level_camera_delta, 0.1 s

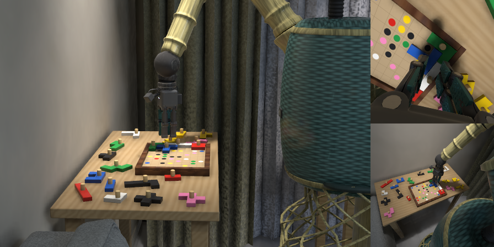R -62 424 1754, 0 100 0, -28 0 96, 28. Camera 502, 0 22 98, 100 0 0

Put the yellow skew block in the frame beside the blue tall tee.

R503502559500467500500
